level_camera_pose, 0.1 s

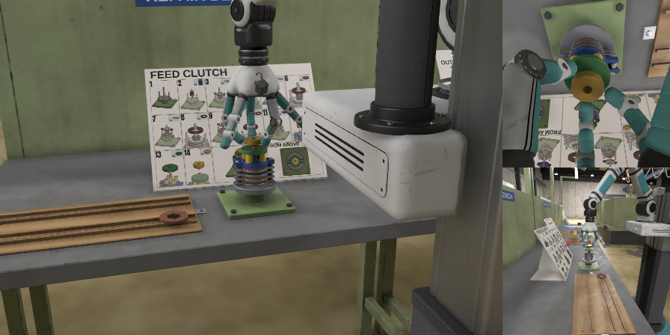R 3 258 1017, 0 100 0, -70 0 71, 43, tips 0 -29 146, 113 -36 129, 18 24 146, -17 23 147, -113 -36 129. Base. Camera 406, 0 30 95, 100 1 0
R501564504500600500430500571043t500500500i500500500m500500500r500500500l500500500 B500500500

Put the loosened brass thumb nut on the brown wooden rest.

R501564504500600500417500556026t500507500m495494500r505494500l501500500
